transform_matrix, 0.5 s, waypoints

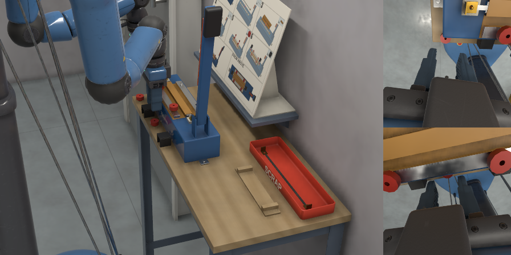R 340 58 75, 0 0 -100, -18 -98 0, 34. L 367 207 115, 0 0 -100, -32 -95 0, 34. Base. Camera -326 -1362 974, 41 74 -53, 88 -48 0
right matrix: 0.984 -0.177 -0.004 0.340 -0.177 -0.984 -0.004 0.058 -0.003 0.004 -1.000 0.075; gripper: 0.034
left matrix: 0.949 -0.316 -0.002 0.367 -0.316 -0.949 0.000 0.207 -0.001 0.001 -1.000 0.115; gripper: 0.034
base: 0.000 0.000 0.000

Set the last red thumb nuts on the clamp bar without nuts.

right matrix: 0.985 -0.175 -0.003 0.339 -0.175 -0.985 -0.002 0.058 -0.003 0.002 -1.000 0.054
left matrix: 0.985 -0.173 -0.002 0.366 -0.173 -0.985 -0.003 0.212 -0.002 0.003 -1.000 0.054
